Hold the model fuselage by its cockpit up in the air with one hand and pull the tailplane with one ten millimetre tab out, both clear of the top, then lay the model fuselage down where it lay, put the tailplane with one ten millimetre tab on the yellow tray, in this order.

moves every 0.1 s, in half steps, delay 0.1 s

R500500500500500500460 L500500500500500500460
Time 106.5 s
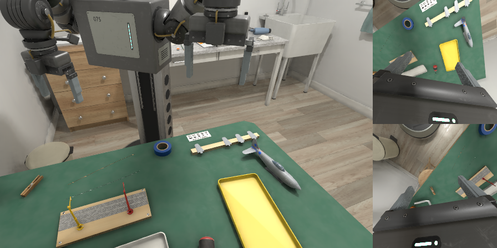C536 R412573379500600500595500468110e377485433 L516551359500600500595500467110e540476417

R504502501501502498460 L500500500500512500460
R510504503501506496460 L500500500500532500460
R519510504501512491460 L499498502500560500460
R527514504501516488460 L499498502500584500468
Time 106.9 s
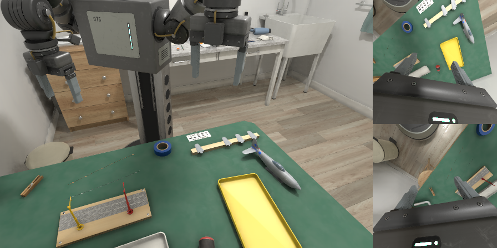C536 R414574379502600501594498465086e377485433 L516551358500600500588500453078e540476418

R533516506502520487461 L499498502500598500500
R535516505503522485500 L498500499500602500500
R538516505504522483500 L500500500500602500500e496496502
R538518505504522483500 L500500500500602500500
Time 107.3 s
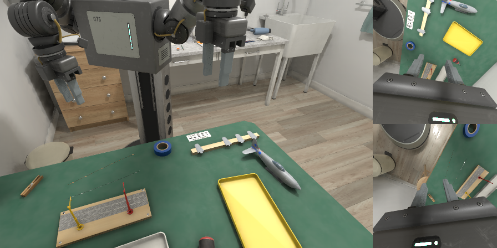C536 R421577380512599501587490451040e373489430 L516550359500600500538500407054e537473419

R540518506504522483500 L500500500500590500500
R537518507506520485500 L500500500500568500500e499498502
R535516505506520485500 L512510501500548500500e520518492
R538516505506522485500 L530530499502532504500
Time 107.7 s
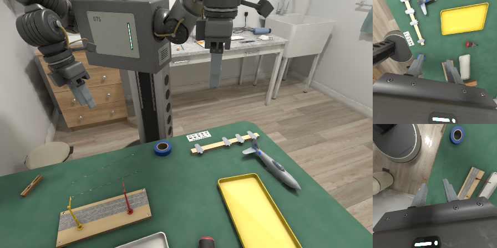C536 R428581381523597503577483438040e369495426 L516551359500600500480500402054e536472420

R540518506506522485500 L548552498505526506500
R540518506506520485500 L563568498507528505500
R538516505509520484500 L568574497507532505500
R535516505509520484500 L570572498508532506500
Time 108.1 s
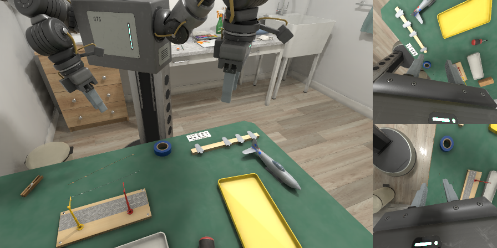C536 R437585382534594503564479427040e366502423 L527562358497600504460503409054e543479417

R535516505509520484500 L570574498508532506500
R538516505509520484500 L570576498505532506500
R538518505512520484500 L570576498505534506500
R539516508512520484500 L572574499506534509500
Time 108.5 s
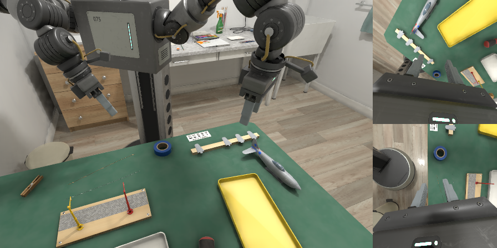C536 R444588383545589503550478416040e363509419 L542578357494599511439505421054e549487412

R537516507512520484500 L570572498506532509500
R537516507513518485500 L570574498504532508500
R535516505513518485500 L571574497504532508500
R535514505512516486500 L570574498506532509500
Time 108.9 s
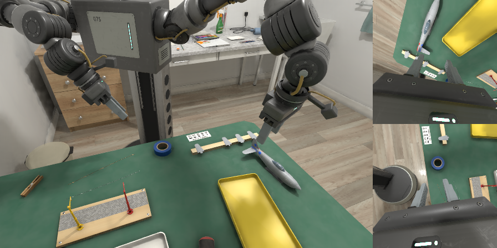C536 R452592384555584504536481409040e362518417 L556593357491598517422503438054e550497406

R531514505511514488500 L564570499504528508500
R525510503508512489500 L553566498503524507500
R519508504507510490500 L534556500502516504500
R513504502505508493500 L514540500
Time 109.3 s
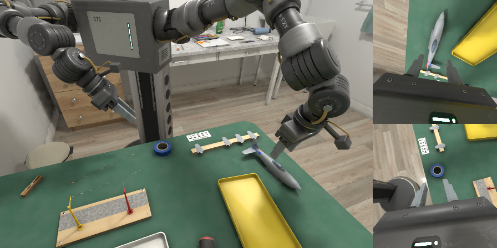C536 R458594385561579504526485405040e362526415 L568606356489597522412501453054e550509398

R508504503502504497500 L503522500
R503500502501502498500 L500508500497500500500
hold
hold
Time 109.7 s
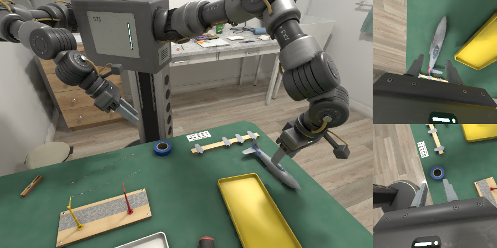C536 R460595385564577504522487403040e361529414 L570612356489597523410500456054e550513396

hold
L499520502501500498495
L498538503
L499550504
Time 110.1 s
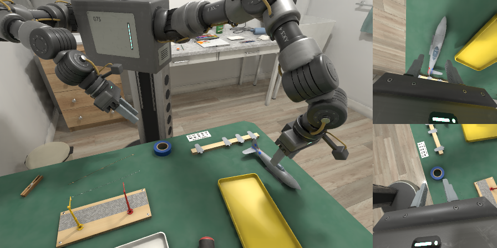C536 R460595385564577504522487403040e361529414 L570615357489597523410501456054e551514396

L500548503
L499540502499500502495
L498530499
L500516500500500500497
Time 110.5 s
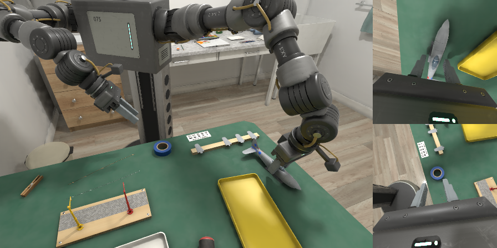C536 R460595385564577504522487403040e361529414 L570624357488597523410500456044e551520394

hold
hold
L499500502498500499495
hold
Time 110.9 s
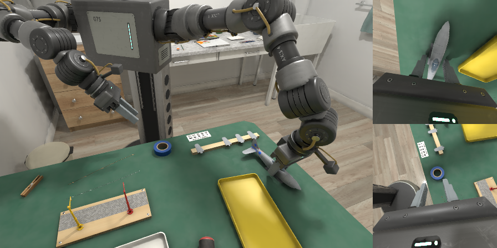C536 R460595385564577504522487403040e361529414 L570625357489597523410500456041e551522393

L500500500500500500495
L500498500
L500498500500500500495
hold
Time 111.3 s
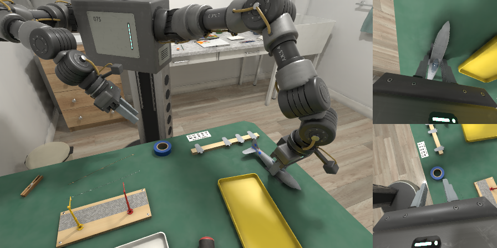C536 R460595385564577504522487403040e361529414 L570626357489597523410500456026e552522394

R499500502 L499500502500500500495
hold
hold
L500500500500500500495
hold
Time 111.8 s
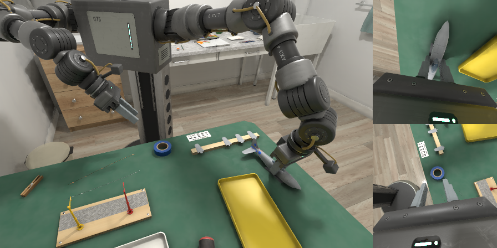C536 R460595385564577504522487403040e361529414 L570626357489597523410500456023e552522394

hold
R501500498 L500478500
R503500500 L498454499
R504498501 L496432499
R506498499 L489426502
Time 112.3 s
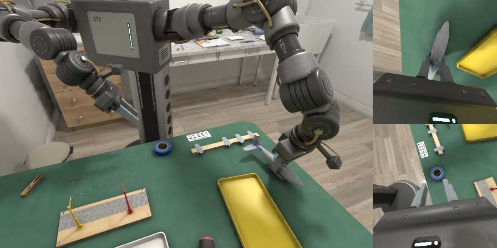C536 R460595385564577504522487403040e362529414 L570621357489597523410500456023e552519395

R507498497 L469428502500502500500
R510500497 L449438503498504499500
R510500497 L428456505498506499500
R510500497 L412470506497508498500
